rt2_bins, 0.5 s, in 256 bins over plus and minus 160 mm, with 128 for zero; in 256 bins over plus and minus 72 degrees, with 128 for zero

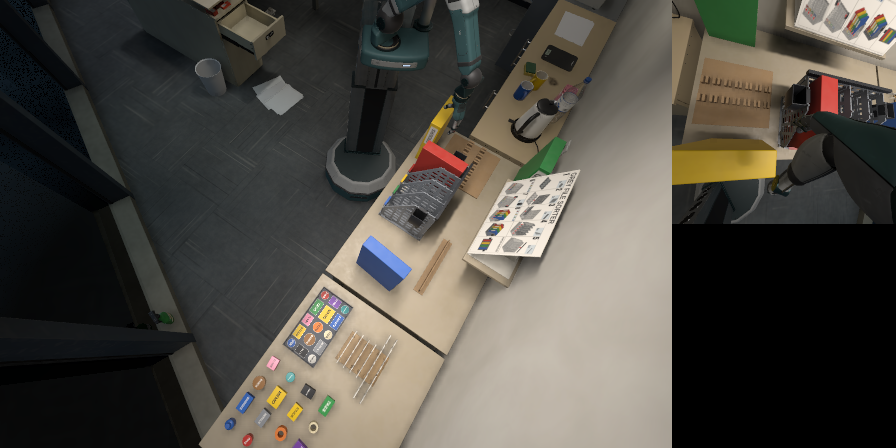R 339 316 1170, -56 -21 -80, 75 29 -59, 96, tips 6 19 127, 24 129 111, 4 133 118. Base. Camera 1364 -154 2286, -37 0 -93, -8 100 3

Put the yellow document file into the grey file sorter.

0 60 123 125 127 129 187 0 128 127 128 128 128 128 128 128 128 128 128 128
